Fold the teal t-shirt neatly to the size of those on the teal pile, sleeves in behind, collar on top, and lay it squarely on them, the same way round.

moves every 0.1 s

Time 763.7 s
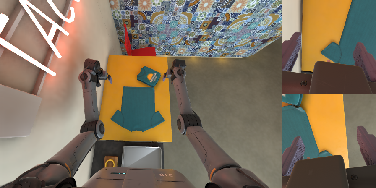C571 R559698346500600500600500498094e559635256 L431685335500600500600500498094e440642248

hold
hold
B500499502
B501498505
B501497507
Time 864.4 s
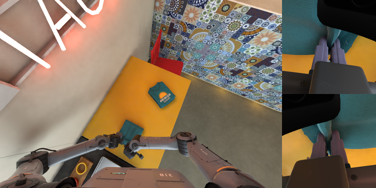C572 R483740217501600505545495589012e559647230 L456740231502600504455505411008e384632211

hold
hold
R502502501500500499496
L500502501501500500497
R502503500500500500504 L500502501501500500504
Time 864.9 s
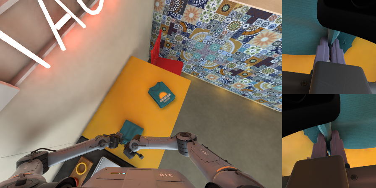C572 R483740217502600504545495589011e559647230 L456740231503600505455505411007e384632211

L500502501500500500504
hold
R502502500500500499500
hold
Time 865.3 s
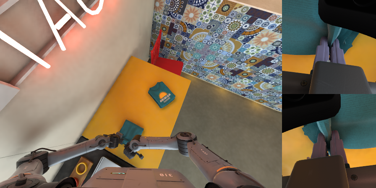C572 R483740217502600505545495589011e559647230 L456740231503600504455505411007e384632211

hold
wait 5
L500501500500500500510
L500500500
L499499499
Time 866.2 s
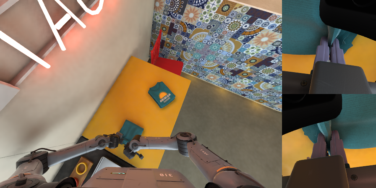C572 R483740217502600505545495589011e559647230 L456739231503600504455505411009e384632211

L499498499500500500519
L499497498
L499497499501500500508
L498498499
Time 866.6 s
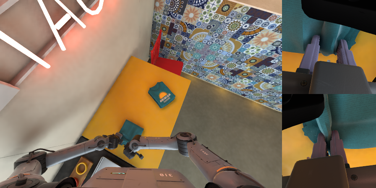C572 R483740217502600505545495589011e559647230 L455738230503600505455505411034e383631211

L498498499501500500506
L498498498
L498498499500500500505
L498499500
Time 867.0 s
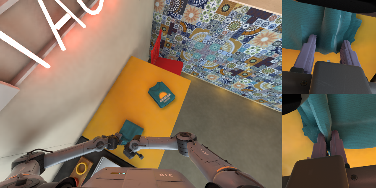C572 R484740217502600505545495589011e559647230 L454737230503600506455506411045e381630211

L498500500501500500500
L499500499
hold
hold
L501501500500500499500
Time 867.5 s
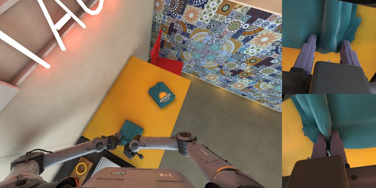C572 R484740217502600505545495589011e559647230 L454737230503600506455507411045e381630211

L501502500
L500503500501500500500
L501503500501500500503
L501503500501500499500
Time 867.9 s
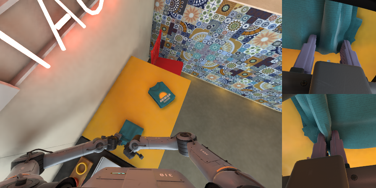C572 R484740217502600505545495589011e559647230 L454738230503600507455508411045e381630211

L501503500501500499504
L500504500501500500500
L501504500501500500500
L500503500501500499500
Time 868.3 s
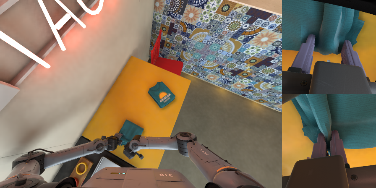C572 R484740217502600505545495589011e559647230 L454740230504600509455510411048e381630211

L500503500
hold
hold
hold
L501502500501500500495
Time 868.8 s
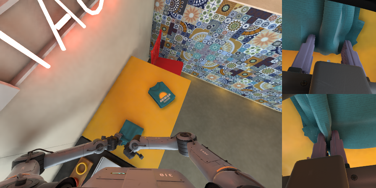C572 R484740217502600505545495589011e559647230 L454740230505599509455510411048e381630211

L501502501
L501502502501500499494
L502502502502500499500
L502502502502500499494
